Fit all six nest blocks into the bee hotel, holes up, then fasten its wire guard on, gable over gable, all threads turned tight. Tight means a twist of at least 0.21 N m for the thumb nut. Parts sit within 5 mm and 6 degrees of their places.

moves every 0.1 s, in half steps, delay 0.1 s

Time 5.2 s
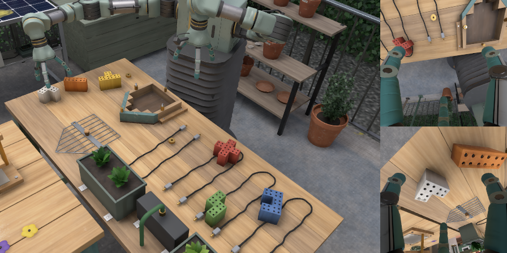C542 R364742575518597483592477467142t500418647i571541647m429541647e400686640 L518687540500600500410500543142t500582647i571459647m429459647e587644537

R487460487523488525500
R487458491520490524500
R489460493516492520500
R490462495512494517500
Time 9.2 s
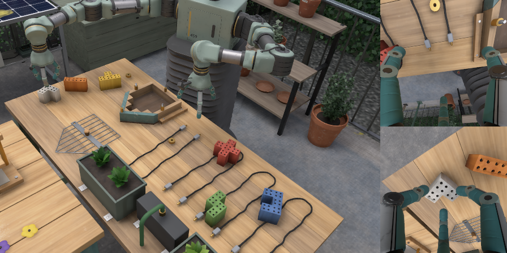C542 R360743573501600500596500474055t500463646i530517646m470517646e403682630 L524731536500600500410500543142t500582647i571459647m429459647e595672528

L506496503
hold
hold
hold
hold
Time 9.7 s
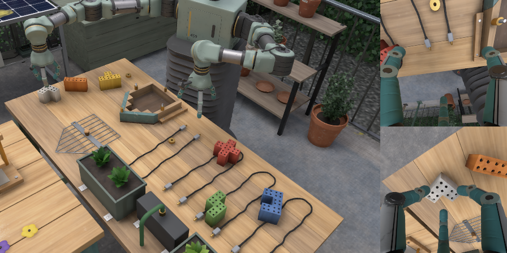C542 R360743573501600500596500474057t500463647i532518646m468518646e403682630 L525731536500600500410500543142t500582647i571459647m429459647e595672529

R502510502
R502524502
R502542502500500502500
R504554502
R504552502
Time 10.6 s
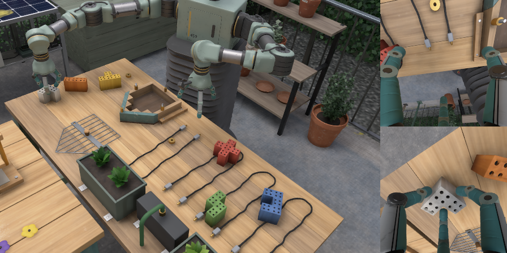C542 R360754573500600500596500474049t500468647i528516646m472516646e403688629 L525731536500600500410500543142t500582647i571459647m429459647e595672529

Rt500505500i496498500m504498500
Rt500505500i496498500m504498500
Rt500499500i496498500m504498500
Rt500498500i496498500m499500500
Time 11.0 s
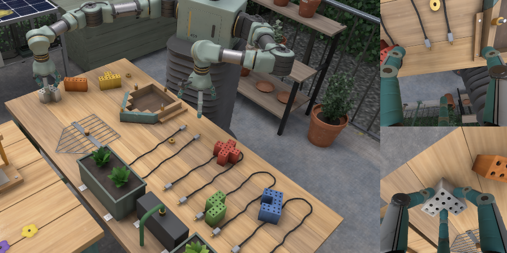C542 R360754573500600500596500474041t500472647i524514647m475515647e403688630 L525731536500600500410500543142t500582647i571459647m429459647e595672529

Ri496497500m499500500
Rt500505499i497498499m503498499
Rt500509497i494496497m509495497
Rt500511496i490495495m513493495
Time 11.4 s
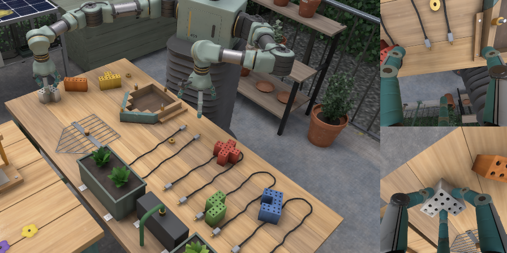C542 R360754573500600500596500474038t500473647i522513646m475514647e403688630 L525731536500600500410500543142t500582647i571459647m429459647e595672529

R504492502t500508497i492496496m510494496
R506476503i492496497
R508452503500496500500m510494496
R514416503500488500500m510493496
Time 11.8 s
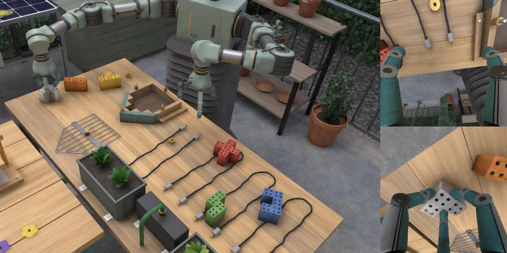C542 R360752573500600500597500474037t500474646i522512646m476514646e403687630 L525731536500600500410500543142t500582647i571459647m429459647e595672529

R526386505500474500500
R554370506500452500500t500508497i491495496m511493495
R582372509500432500500
R603394513500414500500
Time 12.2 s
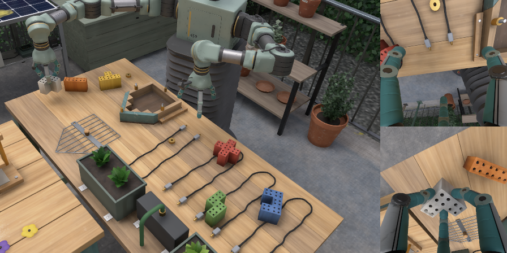C542 R365735574500600500600500493037t500474646i522512646m476514646e402677635 L525731536500600500410500543142t500582647i571459647m429459647e595672529

R615422514500402500500m511493496
R617452515500394500500
R615472514502390500500
R609486514502390498500
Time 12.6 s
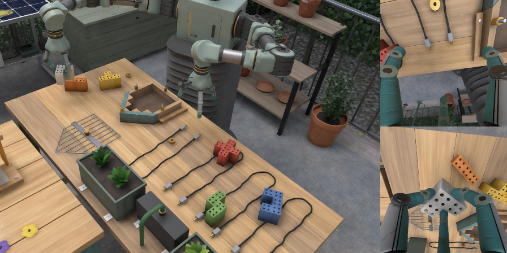C542 R382726575499600500590501544037t500474646i522512646m476514646e400671644 L525731536500600500410500543142t500582647i571459647m429459647e595672529

R605492513502390498500
R601494513500390498500
R599496511500390498500
R597496511500390500500
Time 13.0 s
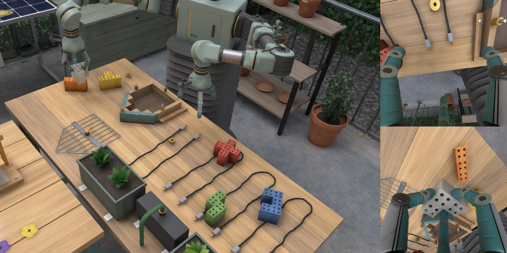C542 R397725577500600500551500586037t500474646i522512646m476514646e399670648 L525731536500600500410500543142t500582647i571459647m429459647e595672528

R593496510500390500500
R593496512500388500500
R591496510500388498500i491496497
R591496512500388500500
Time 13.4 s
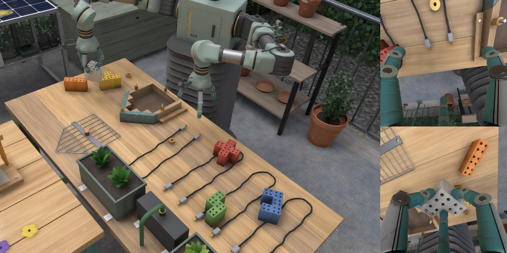C542 R411725578499600500496500600037t500474646i521512646m476514646e399668648 L525731536500600500410500543142t500582647i571459647m429459647e595672529

R591496510500388500500
R591498510500388500500
R591498510500388500500
R591496512502390498500
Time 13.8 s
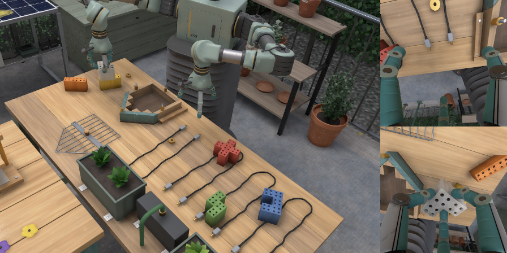C542 R424725580499600500441500581037t500474646i521513646m476514646e400666646 L525731536500600500410500543142t500582647i571459647m429459647e595672529

R591496512500390498500
R593496510500390500500
R595496510500390500500m512494495
R597498511500388500500
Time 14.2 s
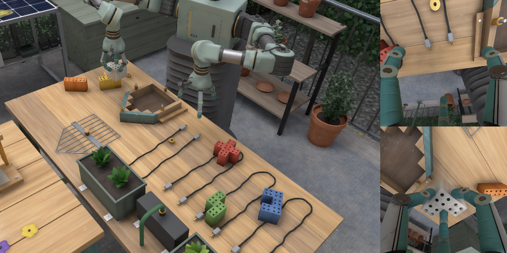C542 R438725581500600500407500536037t500474646i521513646m476514646e402664641 L525731536500600500410500543142t500582647i571459647m429459647e595672529

R599498513502390500500
R603498513502390500500e528474443
R607498514500390500500
R615502512500390498500t500508498i490496496
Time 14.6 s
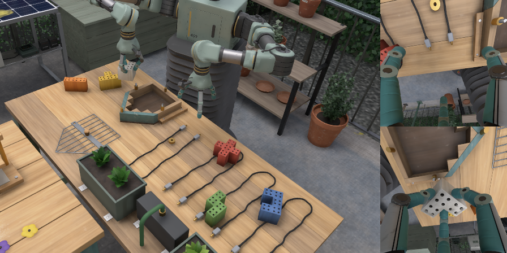C542 R453725582499600500402499479037t500474646i522512646m476515646e406660633 L525731536500600500410500543142t500582647i571459647m429459647e595672529

R621508513500392498500
R623520515502400498500
R617532515500414500500
R589540512500436500500
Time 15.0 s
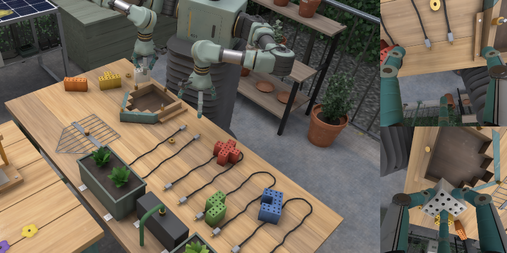C542 R471728584500600500427500432037t500474646i522513646m476515646e413659621 L525731536500600500410500543142t500582647i571459647m429459647e595672529

R559542508500460500500
R530532505
R513520505500490498500
hold
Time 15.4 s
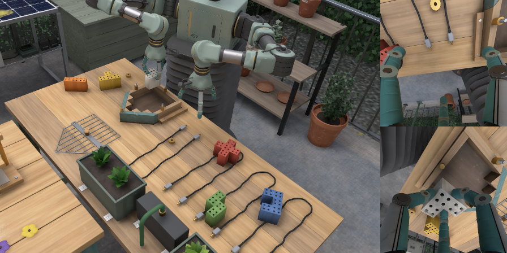C542 R478734585499600500440500420037t500474646i522513646m476515646e416661613 L525731536500600500410500543142t500582647i571459647m429459647e595672529

R502500502
hold
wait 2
Ri490497496m511493495
R498498502
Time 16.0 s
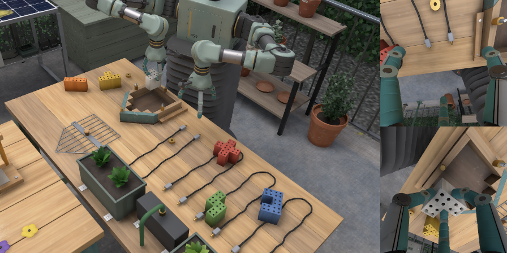C542 R479734585500600500441500419037t500474646i522513646m476515646e416662614 L525731536500600500410500543142t500582647i571459647m429459647e595672529

R496498502
hold
hold
hold
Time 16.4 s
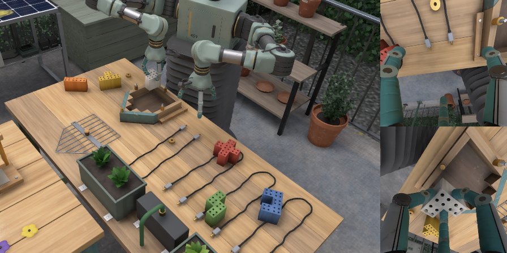C542 R478734585500600500441500420037t500474646i521513646m476515646e416662614 L525731536500600500410500543142t500582647i571459647m429459647e595672529

R502500502
R506506503502496500500
R506518503
R504528502
R502538502
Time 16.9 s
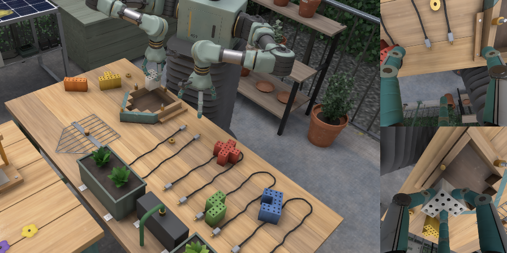C542 R479736585500600501442501419037t500474646i521513646m476515646e416663613 L525731536500600500410500543142t500582647i571459647m429459647e595672529

R500544502
R502550504
R502552504
R501554506
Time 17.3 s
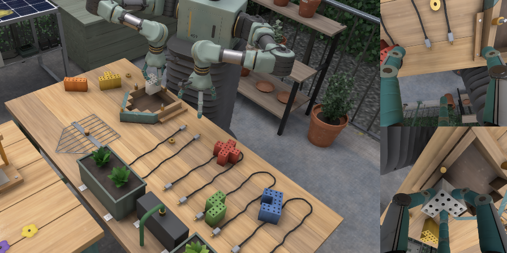C542 R479743585500600501442501419037t500474646i521513646m476515646e416668611 L525731536500600500410500543142t500582647i571459647m429459647e595672529

R501552506
R502542504
R502530504
Rm513494495
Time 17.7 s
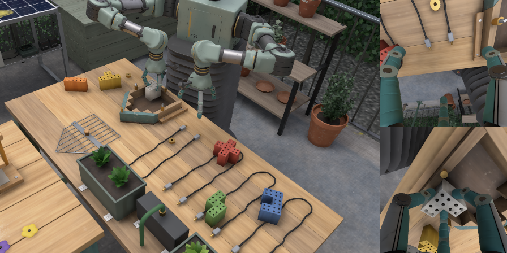C542 R479751585500600501442501418037t500474646i521513646m476515646e416673610 L525731536500600500410500543142t500582647i571459647m429459647e595672529

Rt500506498i493497498m510495497
Rt500502499i498499499m503498499
Rt500499500i501500500m499500500
Rt500498500i502501500m498501500
Rt500497500i502502500m497501500
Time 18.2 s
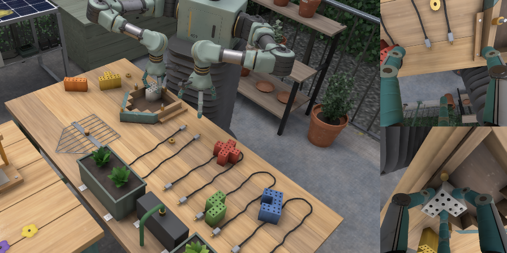C542 R479752585500600501442501419041t500473646i523514646m474516646e416674610 L525731536500600500410500543142t500582647i571459647m429459647e595672529

Rt500496500i503502500m496502500
Rt500493500i506503500m494503500
Rt500494500i506503500m496502500
Rm498500500
hold
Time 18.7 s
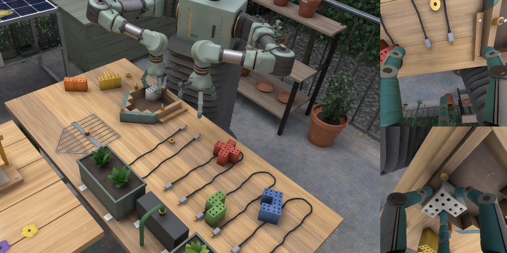C542 R479752585500600501442501418053t500466647i529517646m469518646e416674610 L525731536500600500410500543142t500582647i571459647m429459647e595672529

hold
Ri501500500
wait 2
R500478502
R500454502
R500418502
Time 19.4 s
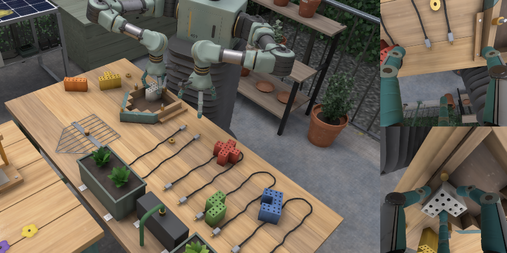C542 R479751585500600501442501419055t500465646i530518646m469518646e416672610 L525731536500600500410500543142t500582647i571459647m429459647e595672529

R502392502498500502500
R502392502
R502408504
R502440504
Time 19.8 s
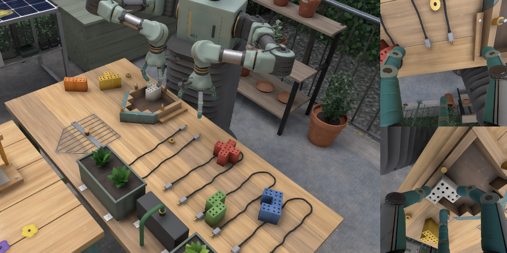C542 R479737585500600500442500418055t500465646i530518646m469518646e416662613 L525731536500600500410500543142t500582647i571459647m429459647e595672529

hold
hold
hold
hold
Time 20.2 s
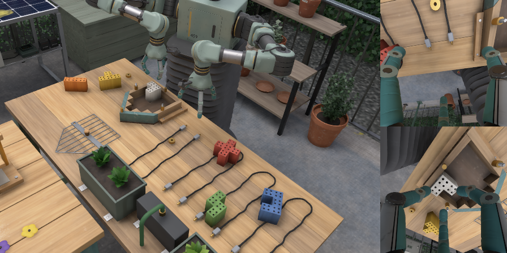C542 R479731585499600500442500418055t500465646i530518646m469518646e417660614 L525731536500600500410500543142t500582647i571459647m429459647e595672529

hold
B501503496
B503513485
R502498500 B506528468
L504500496500500502500 B510542451
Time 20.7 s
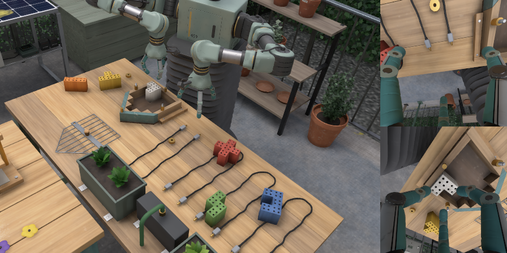C542 R478732586500600500440500420055t500465646i530518646m469518646e419660616 L524731535500600500411500546142t500582647i571459647m429459647e594672523

B513552439
B515559432
L502498500 B516561430
B516558433
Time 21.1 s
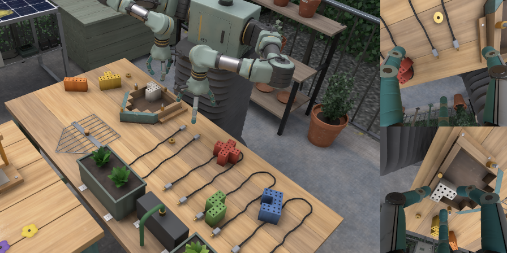C542 R486731582499600500427500432055t500465646i530518646m469518646e432660623 L521731524499600500420499560142t500582647i571459647m429459647e587672500

B514550441
B510539453
B506526469
B502512486
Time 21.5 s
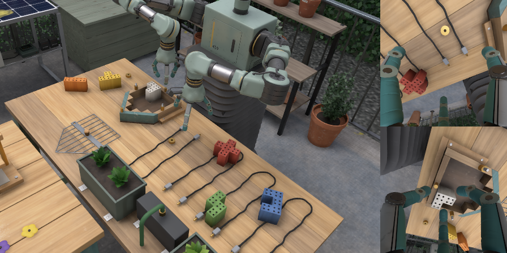C542 R490732577499600501417500444055t500465646i530518646m469518646e442660627 L517731515499600501431499572142t500582647i571459647m429459647e579672483

hold
hold
hold
hold
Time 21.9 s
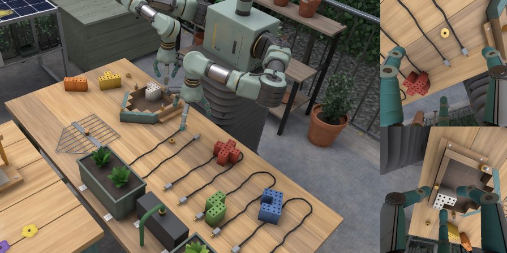C542 R490731579500600500417500445055t500465646i530518646m469518646e443660627 L516731516500600500432500573142t500582647i571459647m429459647e579672483

hold
hold
hold
hold
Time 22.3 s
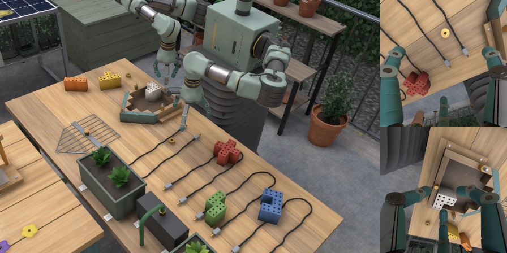C542 R491731578499600500417500445055t500465646i530518646m469518646e443660627 L516731515499600500432499573142t500582647i571459647m429459647e579672483

R489498507500512500500t500495500i504502500m497502500 L505498487500498500500t500496500i496502500m504502500
R479500512500526500500t500487500i511506500m489506500 L512500463500496500500t500488500i489506500m511506500
R460500520500550500500t500482500i516509500m484509500 L524502424500490500500t500488500i490506500m510506500
R447502524500572500500m487508500 L536502391500484500500t500490500i491506500m509506500
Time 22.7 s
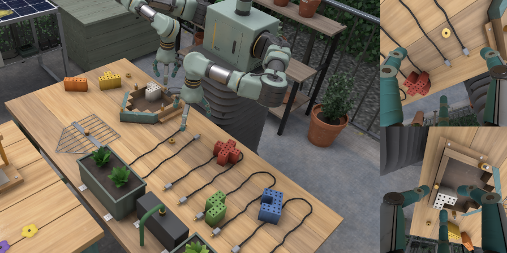C542 R489732579500600500413500451069t500457647i536521646m463521647e442660630 L517731512500600500431500572131t500574647i564463647m436463647e582672482

R438502530500592500500t500492500 L543504364500476500500t500494500i491506500m509506500
R436502529500604500500i503502500 L549504346500470500500t500495500i490505500m510505500
R438502530500608500500 L552506337498466500500t500495500i490505500m510505500
R441502528500610500500 L554504333498462500500t500494500i490505500m510505500
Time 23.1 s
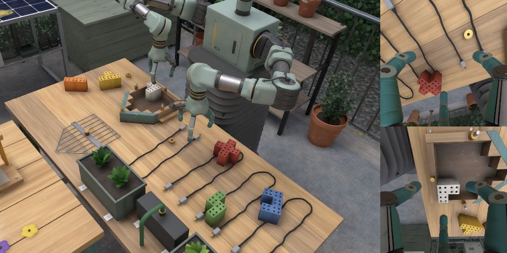C542 R480732582500600501400500494092t500446647i547527646m453527647e439664640 L523732492500600501423499564108t500565647i552470647m448470647e594673480

R443502526500612500500 L554506331498460500500t500492500i490506500m510506500
R445502526500612502500 L554504331498460500500t500492500i490506500m510506500
R449500527500612502500 L554506331498460500500t500491500i490506500m510506500
R449500525500612502500 L554506331498460500500t500492500i490506500m510506500
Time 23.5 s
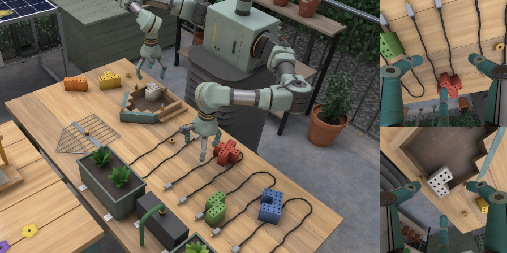C542 R471733586500600500413500550092t500446647i547527646m453527647e438667649 L530733467500600500411500547084t500556647i541476647m459476647e600674480

R451500525500612500500 L554508331498462500500t500492500i496503500m504503500
R451500523500612500500 L554510335498466500500t500490500i496502500m504502500
R455500521500606500500 L548516350498472500500t500488500
R458500520500600500500 L544522368498478500500t500498500i494503499m506503499
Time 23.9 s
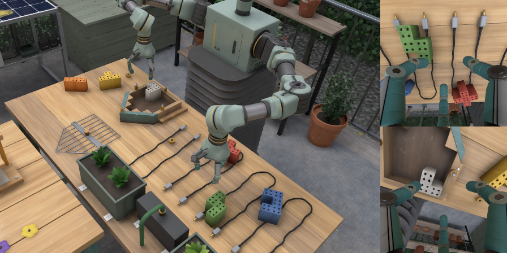C542 R463733590500600500455500589092t500446647i547527646m453527647e438671656 L538735441500600501404500528066t500545647i534480647m466480647e597675480

R462502520500598500500 L533530399498484500500t500497500i499501500m501501500
R459502522500602502500 L521536432t500497500
R457502522500606502500 L512534463498494500500
R455500523500610502500 L507524487
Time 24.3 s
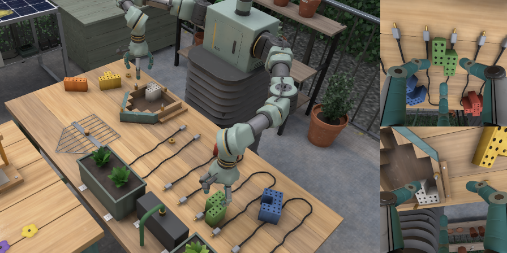C542 R457734592500600500506500600092t500446647i547527646m453527647e438674661 L543740425500600501402500520059t500539647i532482647m468482647e587679480

R453500523500612500500
R453500523500612500500 L502502502
R451502523500612500500
R451502523500612500500e503512525
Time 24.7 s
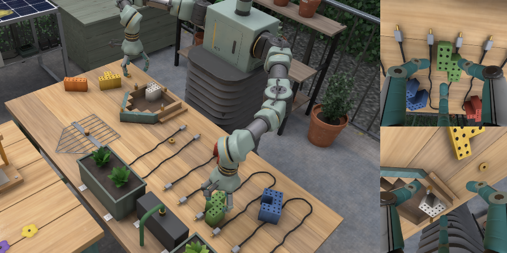C542 R450734595500600500560500580092t500446647i547527646m453527647e438677666 L543742424500600500402500519059t500538647i532482647m468482647e586680480

R451502523500612500500
R449502525500612500500
R449502525500612500500
R447504526500612500500
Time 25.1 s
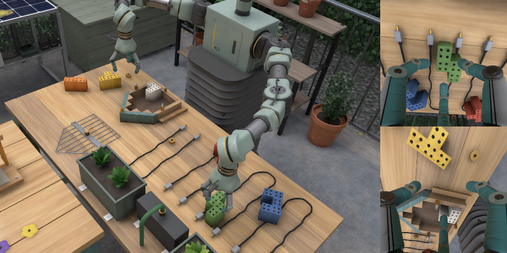C542 R442735599500600500594500534092t500446647i547527646m453527647e439679670 L543742424500600500402500519059t500538647i532482647m468482647e586680480

R443506528500612500500
R438508530500612502500
R434512531500610500500
R430518531500604500500
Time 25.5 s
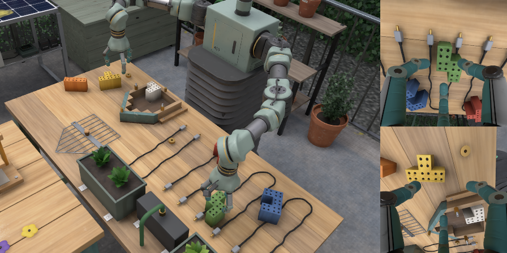C542 R434736603500600499597500476092t500446647i547527646m453527647e440682674 L543742424500600500402500519059t500538647i532482647m468482647e586680480

R439528528500588500500
R455536521500562500500
R474534513500536502500
R489522507
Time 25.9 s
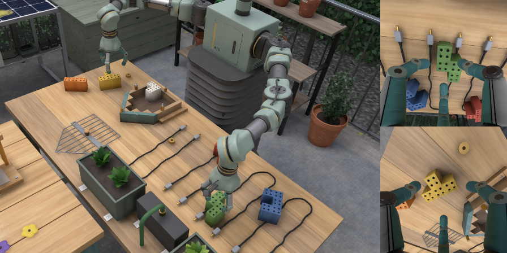C542 R425740607500600499577499437092t500446647i547527646m453527647e440685676 L543742424500600500402500519059t500538647i532482647m468482647e586680480

R498510504
R502502502500502500500
hold
hold
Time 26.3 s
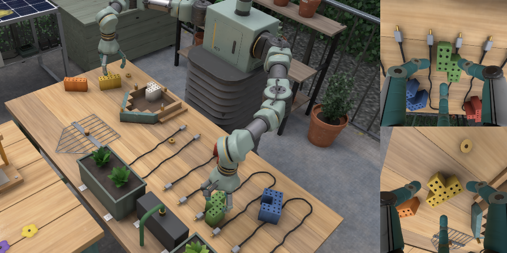C542 R424743607500600499574500433092t500446647i547527646m453527647e440686676 L543742424500600500402500519059t500538647i532482647m468482647e586680480

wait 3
L503498506
hold
R502498500
hold
